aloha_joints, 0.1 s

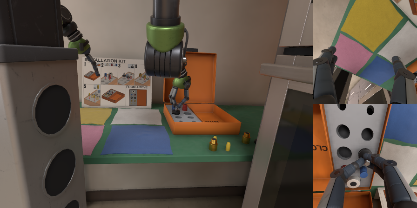R joints -2 12 84 -31 -80 -115, 564 -247 95, -3 9 -100, -47 88 10, 0, tips 0 -9 145, 12 5 145, -12 10 147. L joints 4 -6 127 29 -92 139, 442 194 233, 0 0 -100, 70 -71 0, 126, tips 0 75 145, 12 -74 147, -12 -74 147. Torso joints 766. Base. Camera -312 -287 343, 95 16 -27, 18 -98 5
[0.072, -0.105, 2.225, 0.507, -1.611, 2.433, 1.00, 0.000, 0.075, 0.145, 0.012, -0.074, 0.147, -0.012, -0.074, 0.147, -0.034, 0.202, 1.470, -0.536, -1.395, -2.001, 0.00, 0.000, -0.009, 0.145, 0.012, 0.005, 0.145, -0.012, 0.010, 0.147, 0.766, 0.000, 0.000, 0.000]

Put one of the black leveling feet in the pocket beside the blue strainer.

[0.072, -0.105, 2.225, 0.507, -1.611, 2.433, 1.00, 0.000, 0.075, 0.145, 0.012, -0.074, 0.147, -0.012, -0.074, 0.147, -0.034, 0.202, 1.456, -0.537, -1.383, -1.993, 0.00, 0.000, -0.005, 0.142, 0.012, 0.002, 0.145, -0.012, 0.005, 0.145, 0.766, 0.000, 0.000, 0.000]
